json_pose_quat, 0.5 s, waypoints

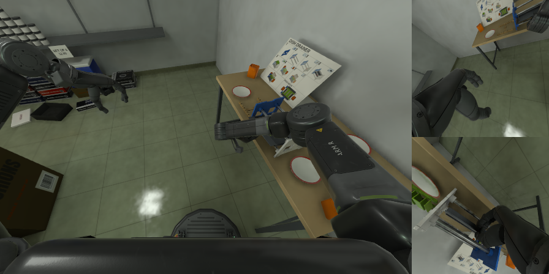R 517 -268 90, 38 -91 16, 5 -15 -99, 0, tips 15 40 124, 23 53 124, 6 54 124, -10 43 56, -21 39 53. L 480 337 292, 0 0 -100, -82 57 0, 61, tips 15 -9 124, 23 -85 125, 6 -84 125, -10 -40 66, -22 -39 59. Base. Head 0 52. Camera 83 2 629, 59 0 -81, 0 -100 0
{"right": {"position": [0.517, -0.268, 0.090], "rotation": [0.145, -0.130, 0.637, -0.746], "gripper": 0.000, "thumb": [0.015, 0.040, 0.124], "index": [0.023, 0.053, 0.124], "middle": [0.006, 0.054, 0.124], "ring": [-0.010, 0.043, 0.056], "little": [-0.021, 0.039, 0.053]}, "left": {"position": [0.480, 0.337, 0.292], "rotation": [0.001, 0.462, -0.887, 0.000], "gripper": 0.061, "thumb": [0.015, -0.009, 0.124], "index": [0.023, -0.085, 0.125], "middle": [0.006, -0.084, 0.125], "ring": [-0.010, -0.040, 0.066], "little": [-0.022, -0.039, 0.059]}, "base": [0.000, 0.000, 0.000], "head": [0.001, 0.906]}

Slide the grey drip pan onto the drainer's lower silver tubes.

{"right": {"position": [0.530, -0.307, 0.079], "rotation": [0.145, -0.129, 0.638, -0.745], "thumb": [0.016, 0.060, 0.115], "index": [0.023, 0.048, 0.122], "middle": [0.006, 0.048, 0.122], "ring": [-0.010, 0.044, 0.056], "little": [-0.020, 0.039, 0.054]}, "left": {"thumb": [0.015, -0.008, 0.124], "index": [0.024, -0.085, 0.125], "ring": [-0.010, -0.041, 0.066], "little": [-0.021, -0.039, 0.059]}, "head": [-0.001, 0.904]}
